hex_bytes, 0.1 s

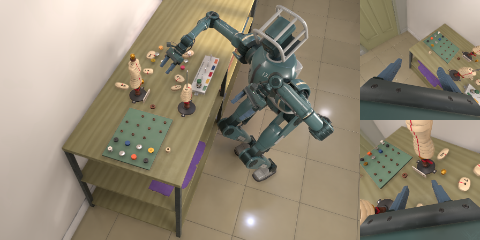R -93 1417 1527, -63 68 -38, -51 0 86, 59. L 261 1188 1012, -70 68 -20, -27 0 96, 91. Base. Camera 1585, 0 78 62, 100 0 0

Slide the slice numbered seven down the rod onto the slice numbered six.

7D390589B75B80389D7708008008008008008002B2800800800
